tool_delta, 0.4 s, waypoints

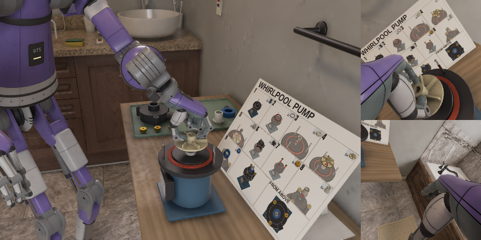R -324 374 479, 0 100 0, 85 0 -53, 96, tips 15 -12 123, 21 106 124, 4 106 125, -13 107 122. L 30 412 696, 0 100 0, -97 0 -23, 10, tips 18 -29 107, 18 -63 108, 7 -44 64, -10 -42 56. Base. Camera 596, 0 45 89, 100 -1 0

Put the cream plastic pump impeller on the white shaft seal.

R500500500 L500501522500500500490t500494497i501509496m500500500r500500500 B500500500
